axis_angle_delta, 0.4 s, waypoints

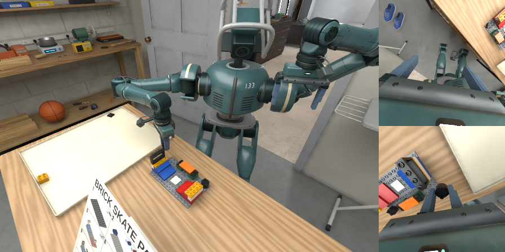R 341 -252 79, -1 -1 -100, -73 -68 2, 31. L 296 192 321, 0 0 -100, 0 -100 0, 110. Base. Camera 891 1 626, -77 -20 -60, -25 97 0

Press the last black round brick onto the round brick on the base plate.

right position: 7.6 13.3 0.0; rotation: 0.04 -0.07 -1.00 7.9; gripper: 0.0
left position: 0.0 0.0 0.0; rotation: -0.88 0.47 0.02 0.1
base: 0.0 0.0 0.0
